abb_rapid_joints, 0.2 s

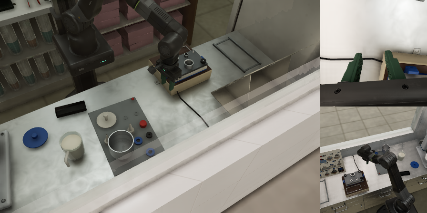R joints -25 44 70 1 66 104, 605 191 163, 0 1 -100, -98 -20 0, 39. Torso joints 491. Base. Camera 1285 -296 1099, -50 34 -80, 52 85 3
MoveAbsJ [-25.5,43.7,69.7,0.8,66.2,103.9], vmax, fine, tool0;
g_MoveTo 38.9;
Set_torso [490.9];
Set_base [0.0,0.0,0.0];

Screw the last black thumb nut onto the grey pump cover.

MoveAbsJ [-19.6,47.2,66.1,0.1,66.4,94.3], vmax, fine, tool0;
Set_base [0.0,-0.1,0.0];
